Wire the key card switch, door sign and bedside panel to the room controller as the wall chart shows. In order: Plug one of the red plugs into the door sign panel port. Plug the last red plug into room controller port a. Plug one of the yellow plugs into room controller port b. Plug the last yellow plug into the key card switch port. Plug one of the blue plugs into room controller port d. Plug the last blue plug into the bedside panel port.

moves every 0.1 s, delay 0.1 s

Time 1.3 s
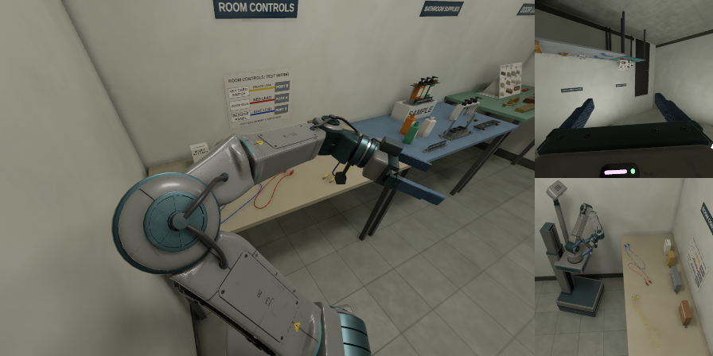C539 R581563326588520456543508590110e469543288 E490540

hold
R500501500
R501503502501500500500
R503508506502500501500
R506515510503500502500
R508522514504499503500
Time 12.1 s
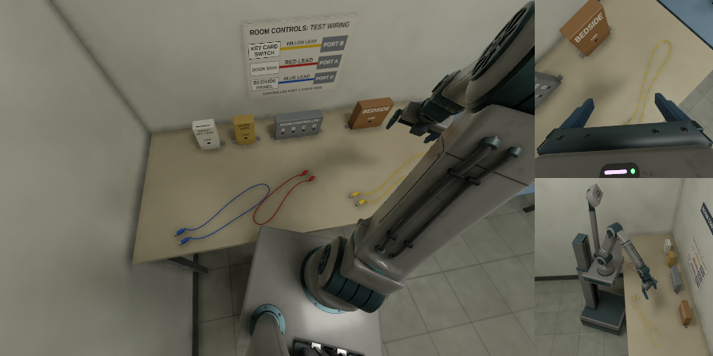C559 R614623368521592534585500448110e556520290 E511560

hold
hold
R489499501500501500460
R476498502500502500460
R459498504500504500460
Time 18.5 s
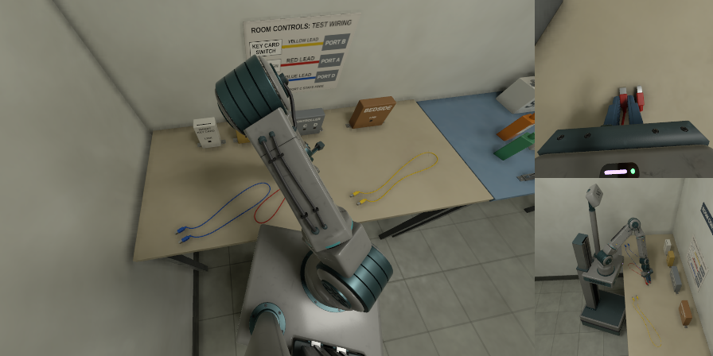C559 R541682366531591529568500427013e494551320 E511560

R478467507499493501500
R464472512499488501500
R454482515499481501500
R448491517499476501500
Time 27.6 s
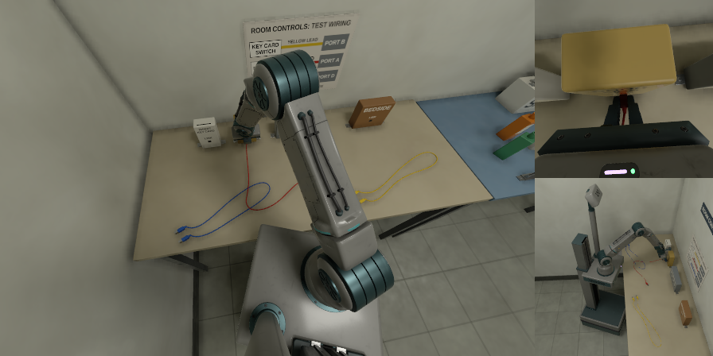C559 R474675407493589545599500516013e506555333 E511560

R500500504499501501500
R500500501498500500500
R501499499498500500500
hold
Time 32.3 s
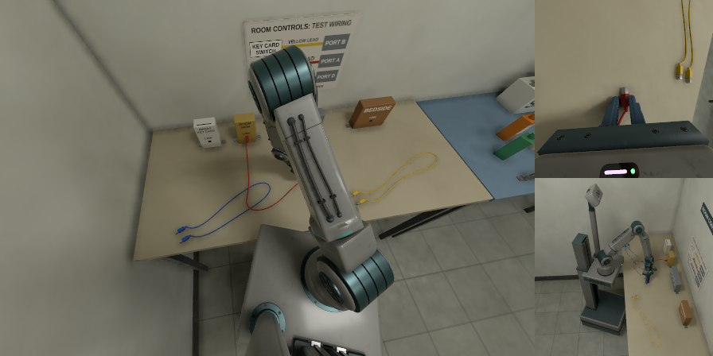C559 R546682361558582501562457434018e504552329 E511560

R502506498500500501494
R502505498500500501500
hold
R502505498500500500496
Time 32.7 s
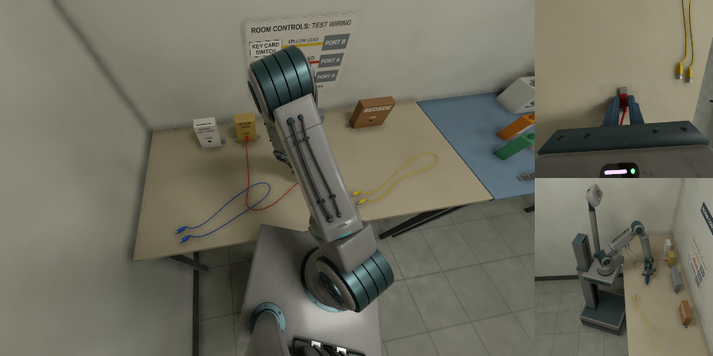C559 R547683360557582501562458434015e504552329 E511560

R502505498501500501500
R503504498505500506500
R503503497509500510500
R503502497510500510500
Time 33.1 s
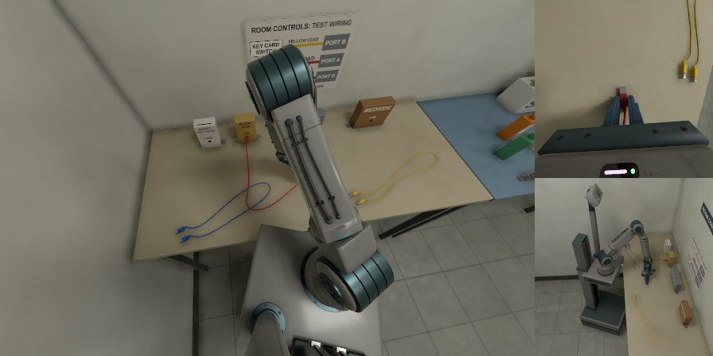C559 R547683360552585506565465432014e503552328 E511560

R502502497508500509500
R502501498507500507500
R502501498507500507500
R501501498507500507500
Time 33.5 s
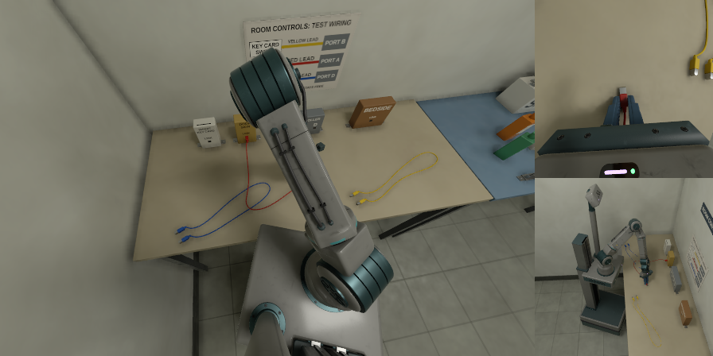C559 R548683359542589517568482429014e497551323 E511560

R501502499507500507500
R501502499507500507500e471520493
R501502500507500506500
R500504500
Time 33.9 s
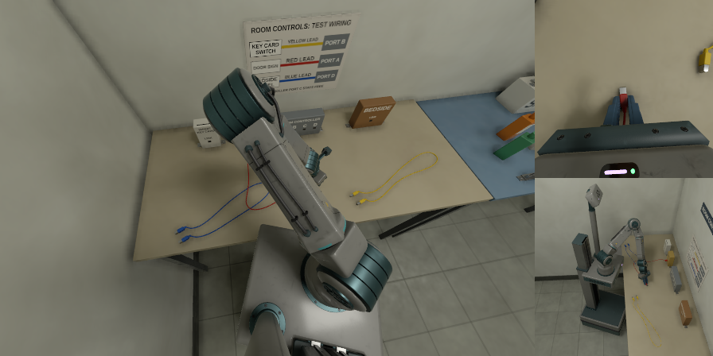C559 R548684358532591526569497427014e487557320 E511560

R500506500502500501500
hold
R500506500
R500506500
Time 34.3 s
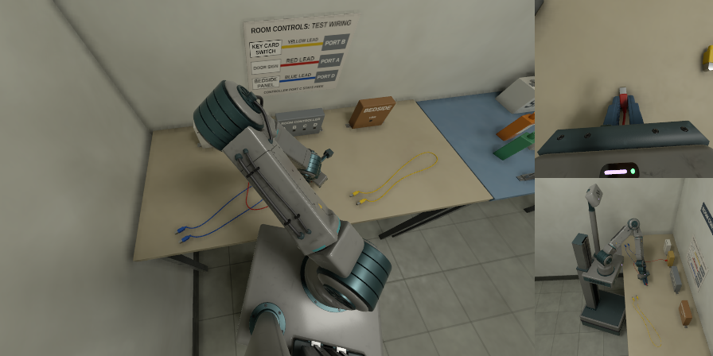C559 R548684359531591529569500427014e482561319 E511560

R500506500499500500493
R500505500499500500493
R500505500499500500493
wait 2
R500494500
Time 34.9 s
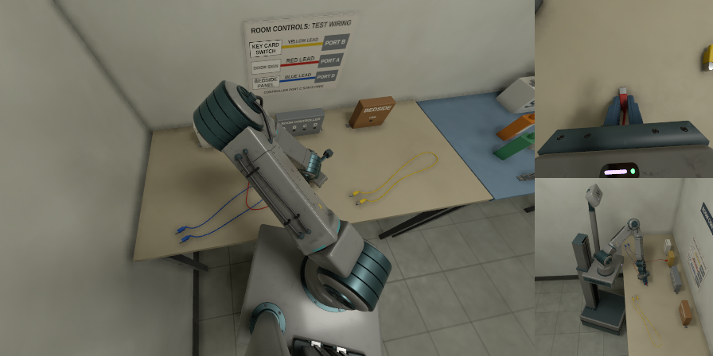C559 R548684359531591529569500427013e482561319 E511560

R500482501
R499469503499499501500
R495464506499497501500
R490470513498491502500
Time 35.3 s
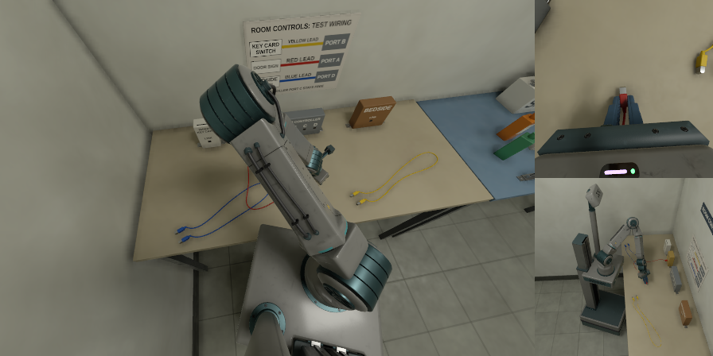C559 R548678359530591529569500428013e489551316 E511560

R486480519498487502500
R483485522497484502500
R480490525497479502500
R479495529497474503500
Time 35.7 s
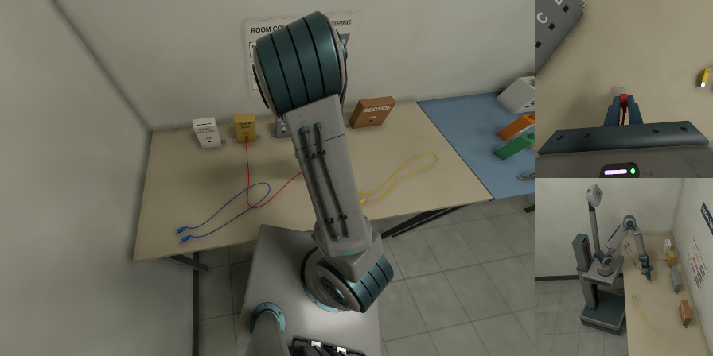C559 R542668365523593530580499440013e512535313 E511560

R476501532498472502500e538501516
R473502536501471501500e523507516
R470504537503471500500e509511518
R471505540505472500500e504515520
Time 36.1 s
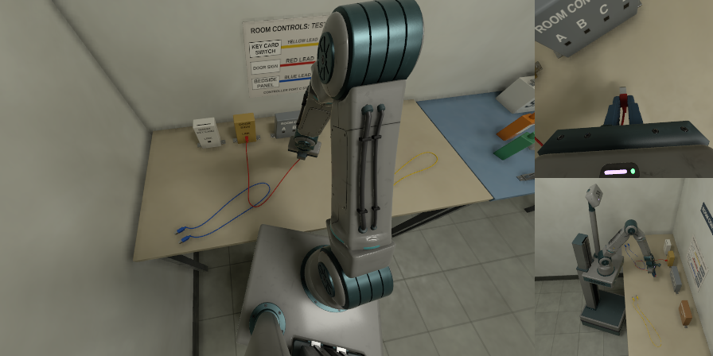C559 R533667379509594534597500475013e529534318 E511560

R474511545505475501500e505521526
R478516548504481501500e516527532
R486516542503489501500e523526529
R493512530501495501500e522521521
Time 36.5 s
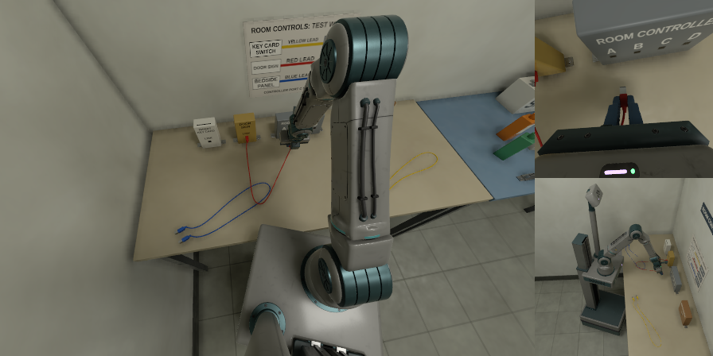C559 R522671397495591541599501511013e533542329 E511560

R497506515e511512511
R498502505500499500500e503504504
Re499500501
Re499500500
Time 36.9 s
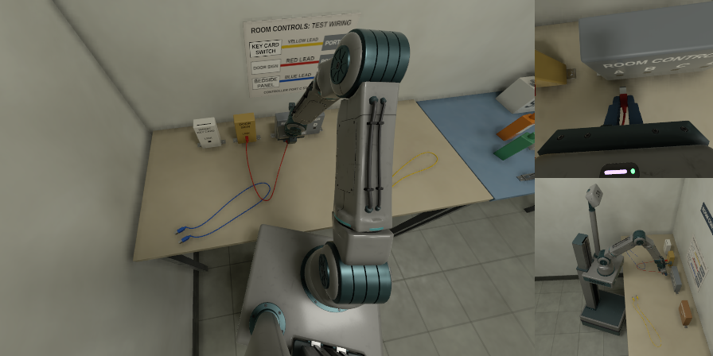C559 R520674405493591542599501515013e540548334 E511560

Re499500500
Re500500500
Re500500500
R501500500e500500500
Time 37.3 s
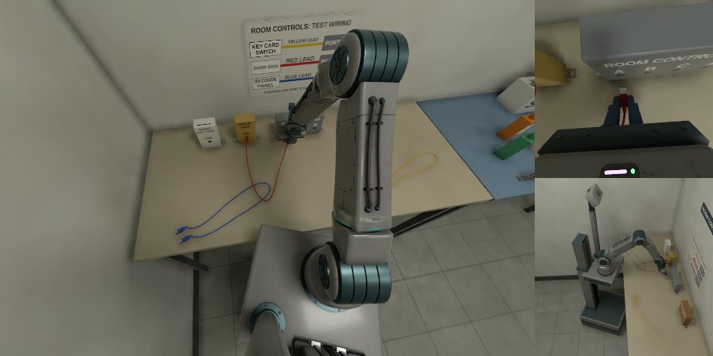C559 R520675405493591542599501516013e539548335 E511560

R499500502e501501501
R498499505e503502502
R497500508e505504504
R498500509501500500500e507505504
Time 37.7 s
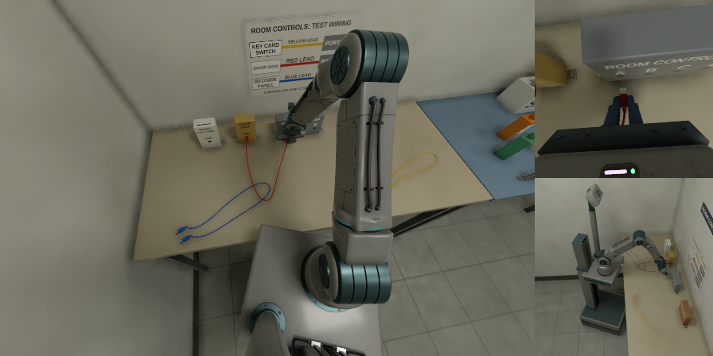C559 R519675406493591541599501516013e540548335 E511560

R498500509e507505504
R498499508
R498499507
R499500506
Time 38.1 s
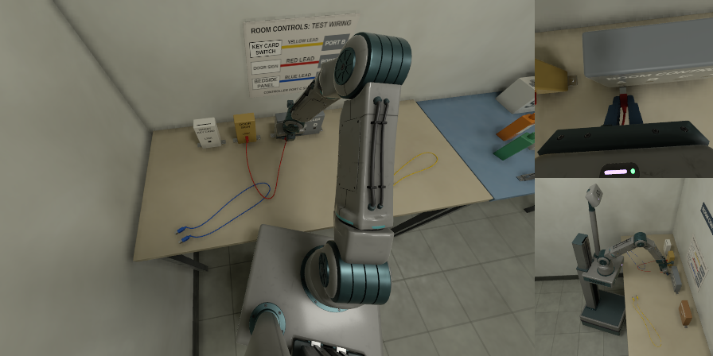C559 R518674410493590542599501515013e543550337 E511560

R500500506
R500500506
R499501506
hold
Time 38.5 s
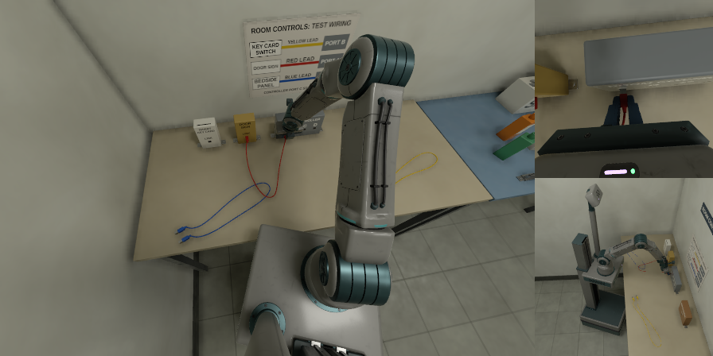C559 R518674412493590542599501516013e545552338 E511560

R500501503
hold
hold
R500501505
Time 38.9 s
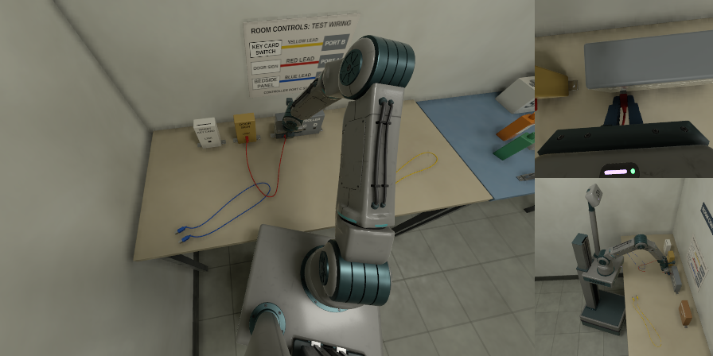C559 R518674413493590542599501516013e546552338 E511560

R499501508
R499501510
R499501511502500500500
R499501511
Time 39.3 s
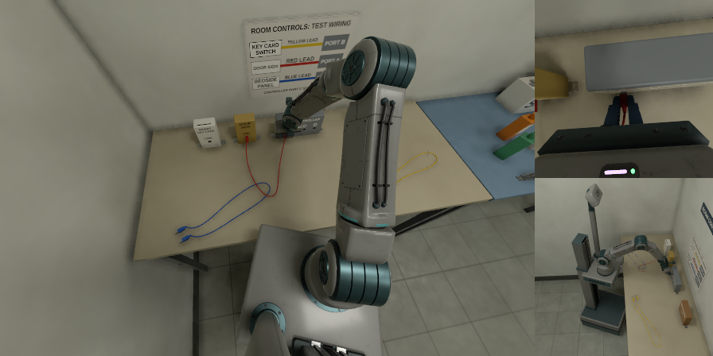C559 R518674414493591541599501515013e547553339 E511560

R499502510503500500500
R499502511504501501500
R499502511505501501500
hold
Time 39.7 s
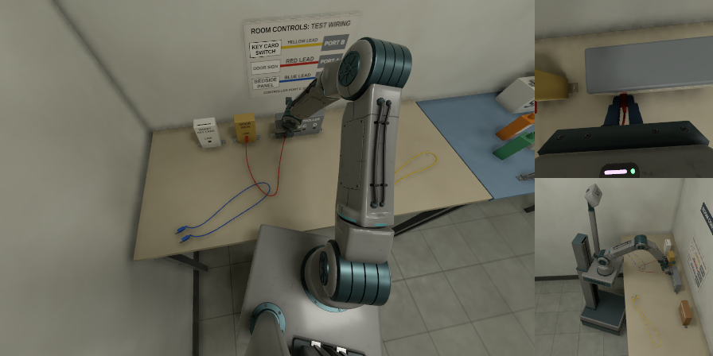C559 R518674415493590543599500516013e545553340 E511560

hold
hold
R499501508
R500501505500500500500
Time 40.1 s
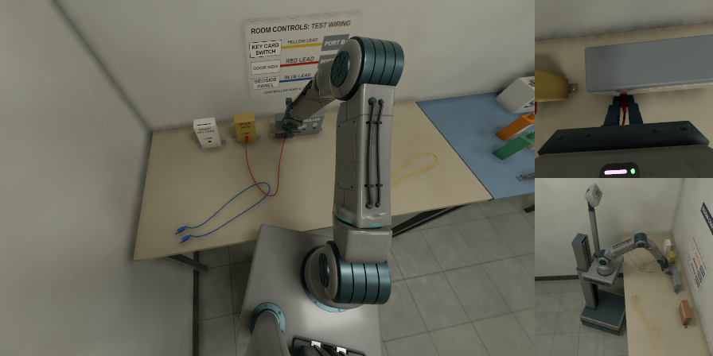C559 R518674415493589545599500516013e541552339 E511560

R500500502498500500500
R501500500498500500500
R501500499
hold
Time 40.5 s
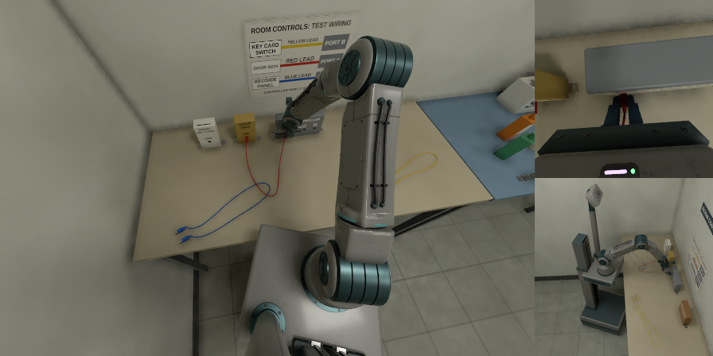C559 R518674414492590543599501516013e545553338 E511560

R501500499499500500500
hold
hold
hold
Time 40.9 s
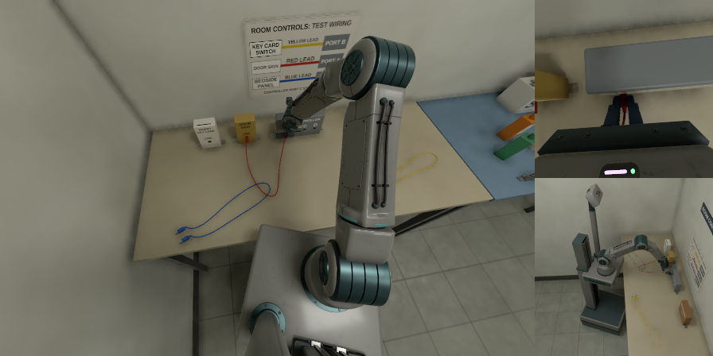C559 R518674413492590542599501516013e546553338 E511560

R500500500
R500500501500501499513
hold
R500500501500500500500
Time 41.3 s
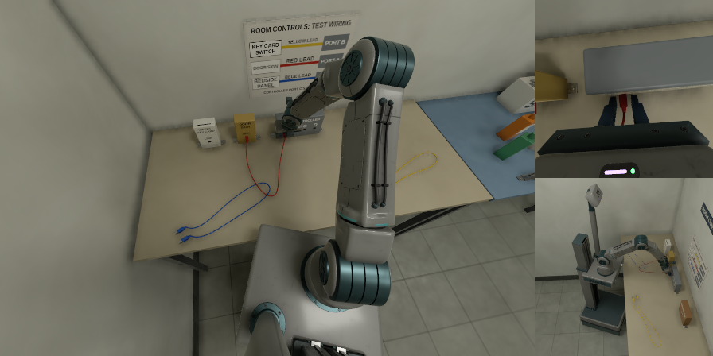C559 R518674414493590542599500515026e546553339 E511560

hold
R501498499
R500491495
R502482490500499500491
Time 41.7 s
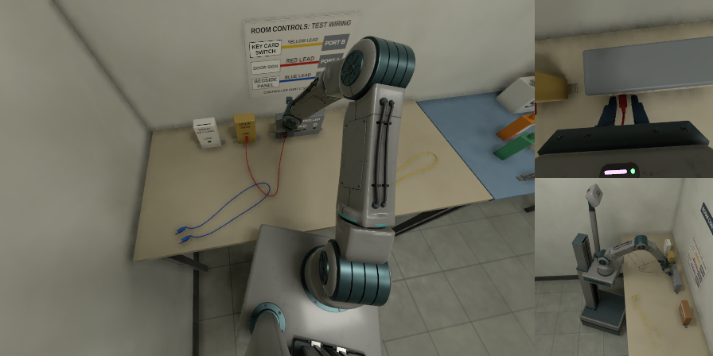C559 R518674414493590542599501515026e546553338 E511560

R510474480500495500500
R518472471499489500500
R527482465499481500500
R534494463499475500500
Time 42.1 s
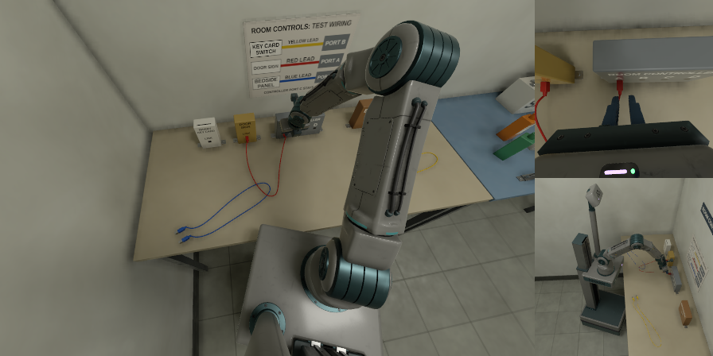C559 R523663405489591541597500526017e554545331 E511560

R537501463499473499500
R537501463499473498500e577515471
R536501463502473496500e566514468
R536501465504474494500e554511465
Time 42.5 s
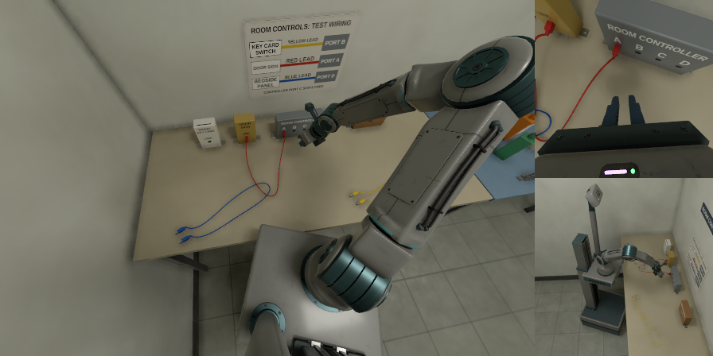C559 R538663389477591534580498560017e582546319 E511560

R536502465506474494500e547510462
R536502466506474494500e547514459
R536502466507474495500
R535503466507474496500
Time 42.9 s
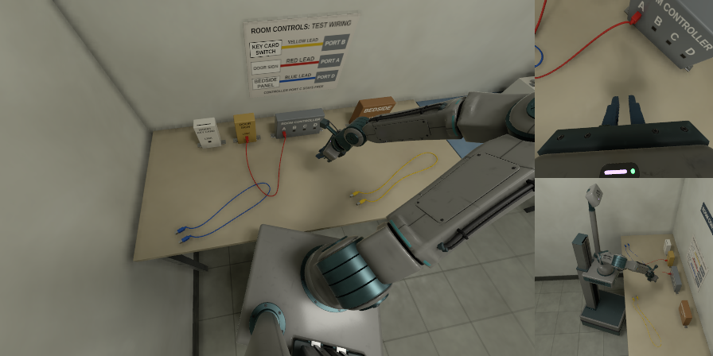C559 R553664375473591532552485584017e603551303 E511560

R534504466508474497500
R535504467508474499500
R535504467509474500500
R534504467509474500500
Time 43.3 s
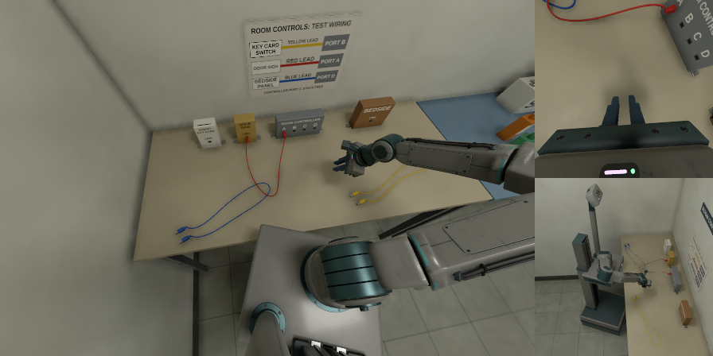C559 R568665360464588531518474595017e622564280 E511560

R533506466509473501500e524557436
R533509466508474501500e516558441
R533514467507475502500e508551453
R530518469506478502500e503543463
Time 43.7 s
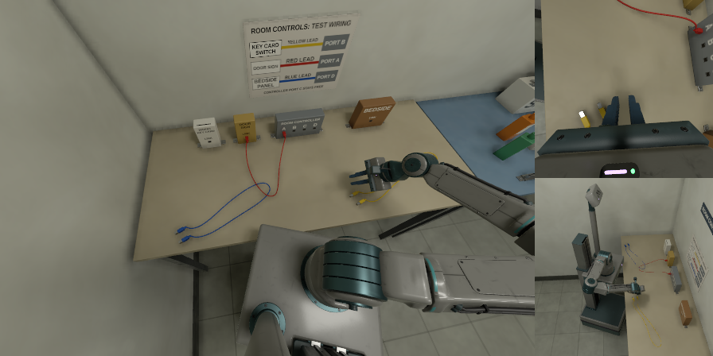C559 R582668346453584527483462591017e633587253 E511560

R522518476503483501500
R515514484501488500500
R507508492
R503503497
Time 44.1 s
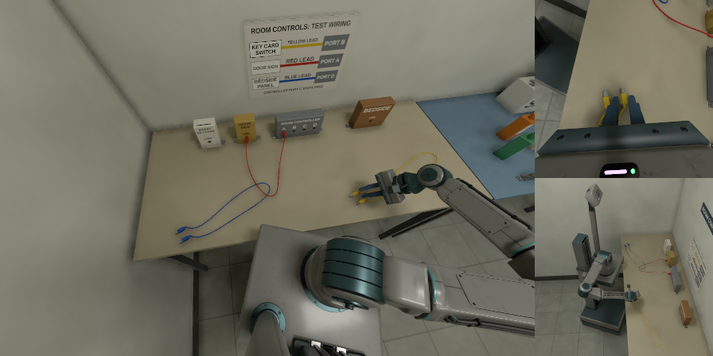C559 R591675337446582519464457583017e634601242 E511560

hold
R500500501
hold
hold
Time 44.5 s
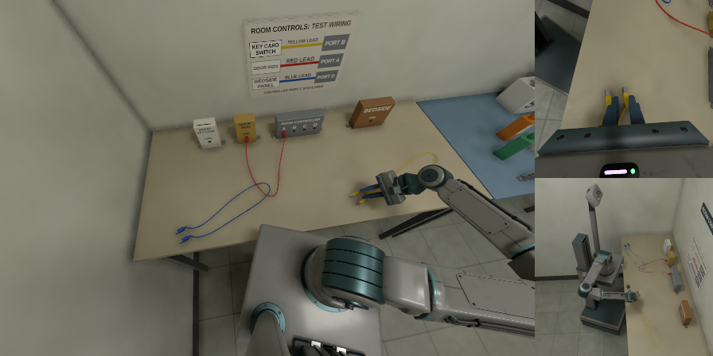C559 R591675336446582519464458583017e633601242 E511560

R498506502500498500500
R496512505500495500500
R495515507500494500500
R496515506500495500500
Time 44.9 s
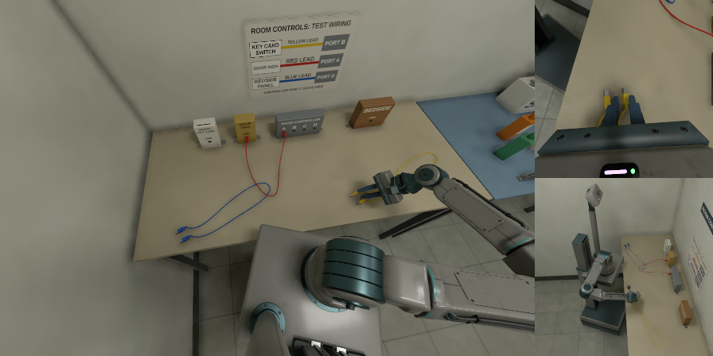C559 R590678338445582516460458581017e634603244 E511560

R497514503500497500500
R499512501
R499507502
R498506503
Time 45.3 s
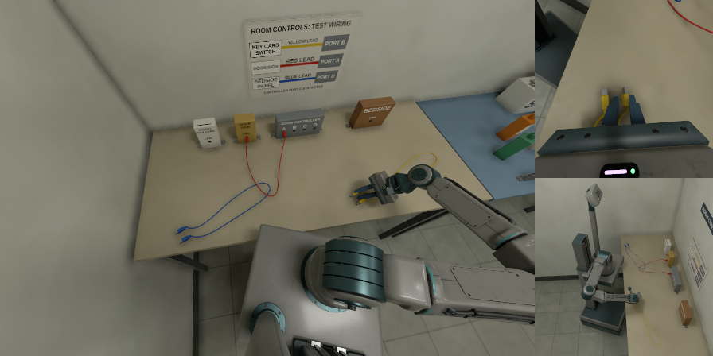C559 R589682339444582515458457580017e635606249 E511560

R497506505
R497506506
R497507505
R498506502499500499494
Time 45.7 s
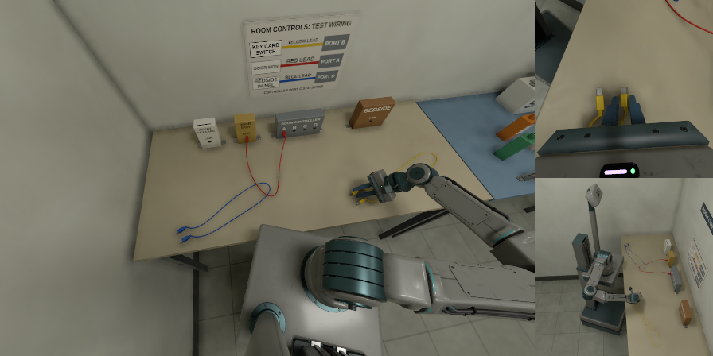C559 R588683341444582515458457580017e636607250 E511560

R498505502
hold
hold
R498504502499500499500
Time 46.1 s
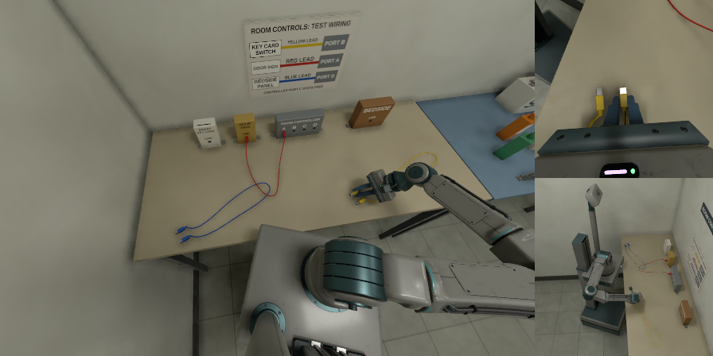C559 R588683342445582514457458580014e635606251 E511560

R498504503493500496500e501492518
R497503504487500493500e500482535
R497502504483500491500e499477542
R498501504483500490500e496475545
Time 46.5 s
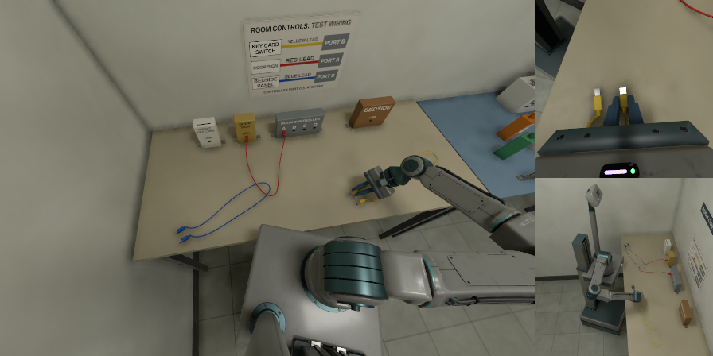C559 R587682342451587503455471584014e636601258 E511560

R499502502483500490500e493478547
R499503502484500491500
R499504501489500494500
R500506501
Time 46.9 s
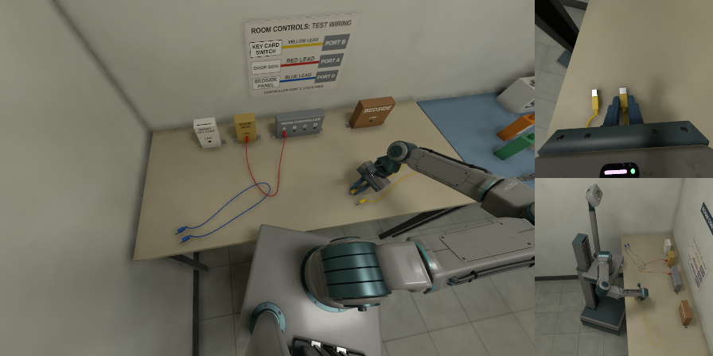C559 R587683343462591482453498588014e634593276 E511560

R500506500
R500506500
hold
R500505500500501500493
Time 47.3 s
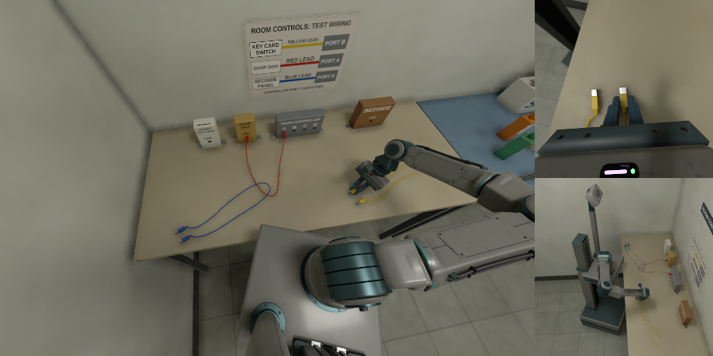C559 R587684343463591480453500588014e633592280 E511560

R500505500500501500493
R500505500500500500493
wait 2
R500493499
R499481500500501500500
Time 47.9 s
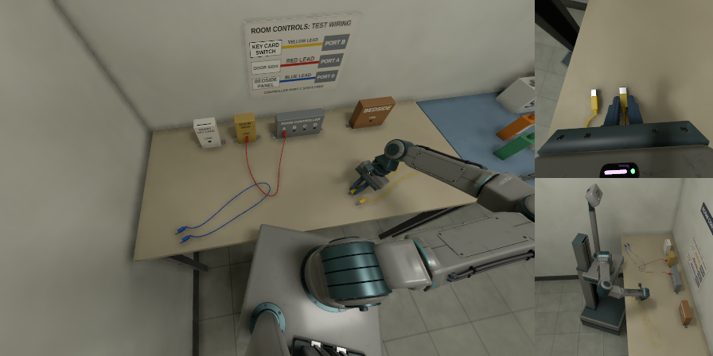C559 R587684343463591480453500588013e633592280 E511560

R495469504500503499500e497482495
R490465508500507499500
R480468518501514499500
R471475527501522500500
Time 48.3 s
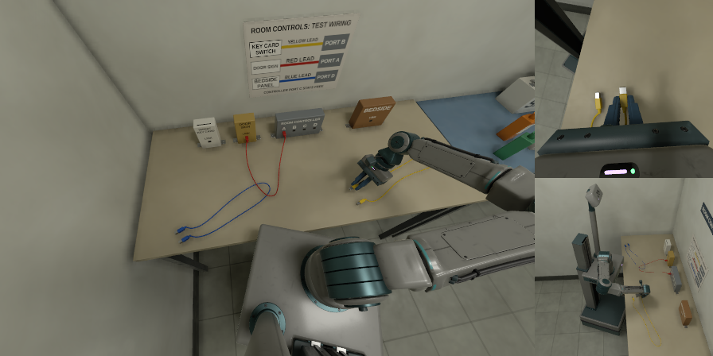C559 R585673345463591482457500590013e632585278 E511560

R467484530501526499500
R470492529500528499500
R473497526500529499500e490484516
R474499525500530500500
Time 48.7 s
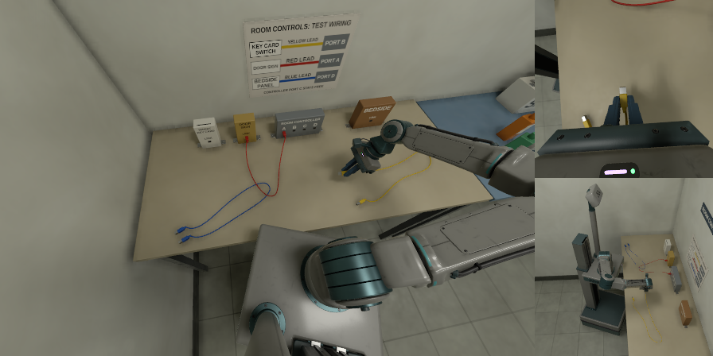C559 R573666356461592496491500600013e627576284 E511560

R475500525501530500500
R474500525501529500500
R473501526500529500500
R473501527500529500500
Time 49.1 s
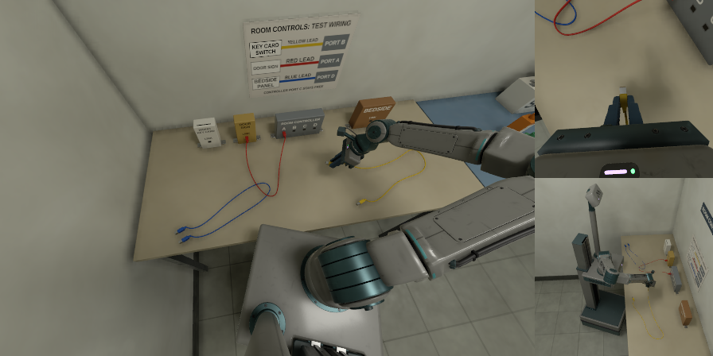C559 R562666367463592513533500594013e621568293 E511560

R473501528500529500500
R472502527500529500500
R473502526501528501500e435465537
R475502525501527501500e430469534
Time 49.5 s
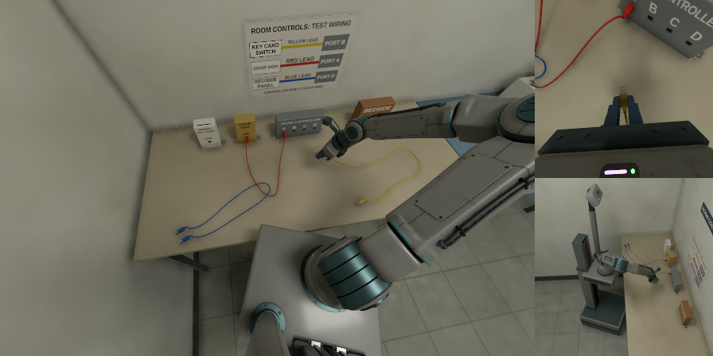C559 R550667379471592527568500573013e602553308 E511560

R477502524501525501500e425475531
R479503525501523500500e421480527
R479504525501522500500
R480507532501521500500
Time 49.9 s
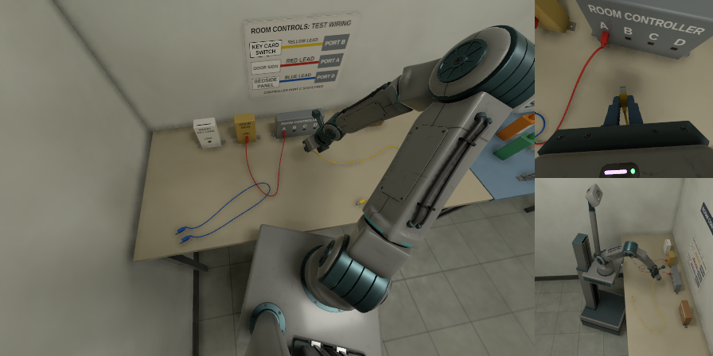C559 R540668389481591537590501544013e572542322 E511560

R481512539501520500500
R487515536501515500500
R493513527501509499500
R499508514
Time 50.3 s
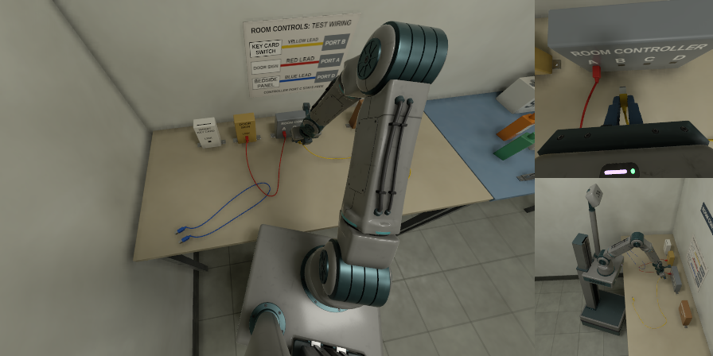C559 R533672403491590542598501519013e548545332 E511560

R500504505500501500500
hold
hold
R498500502
